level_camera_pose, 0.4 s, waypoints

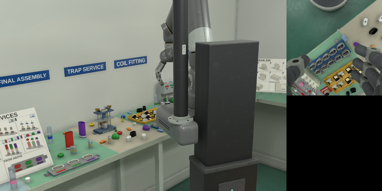R 139 334 1648, 0 100 0, -100 0 -4, 90, tips 0 -64 176, 30 50 178, 0 50 178, -30 50 178. Base. Camera 1434, -1 24 97, 100 3 0
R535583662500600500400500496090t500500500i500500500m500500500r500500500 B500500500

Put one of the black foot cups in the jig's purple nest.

R526592660500600500400500507058t500517500i500481500m500481500r500481500
